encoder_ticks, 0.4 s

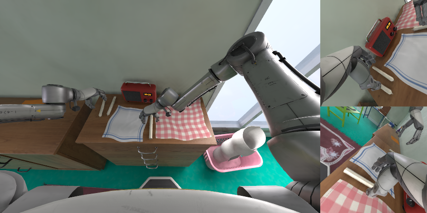R joints 94 30 -127 104 19 1 66, 503 62 928, -4 0 -100, -3 100 0, 66, tips 12 9 134, 25 91 135, 6 91 135, -11 92 131. L joints 63 92 -99 120 18 -18 60, 582 386 1021, 19 9 -98, -82 56 -11, 65, tips 12 -10 134, 25 -91 136, 6 -92 135, -11 -92 131. Torso joints 831. Base. Head 0 50. Camera 137 -2 1528, 63 0 -78, 0 -100 0
3114,2386,598,3226,2269,2062,2794,66,12,9,134,25,91,135,6,91,135,-11,92,131,2768,3095,921,3414,2249,1846,2736,65,12,-10,134,25,-91,136,6,-92,135,-11,-92,131,831,0,0,2048,2048,2622

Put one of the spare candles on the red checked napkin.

3098,2382,602,3217,2265,2057,2788,44,13,19,134,25,79,135,6,80,135,-11,80,131,2636,3056,1042,3319,2075,1959,2688,43,13,-27,133,25,-79,135,6,-81,134,-11,-80,131,831,0,0,2048,2048,2621
